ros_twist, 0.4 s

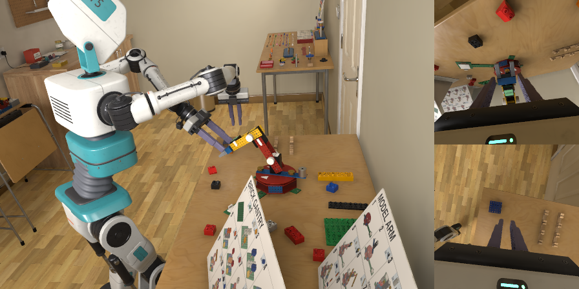R 627 -120 930, 19 17 -97, 67 -74 0, 20. L 414 -286 949, 32 -71 -62, 91 41 1, 63. Base. Camera -475 -1376 1607, 56 72 -42, 75 -65 -10

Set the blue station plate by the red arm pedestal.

right_twist: {linear: {x: -0.004, y: 0.086, z: -0.081}, angular: {x: 0.00, y: 0.00, z: 0.00}}
right_gripper: {position: 0.060}
left_twist: {linear: {x: -0.054, y: 0.140, z: 0.163}, angular: {x: 0.13, y: 0.08, z: 0.03}}
left_gripper: {position: 0.058}
cmd_vel: {linear: {x: 0.000, y: 0.000}, angular: {z: 0.000}}
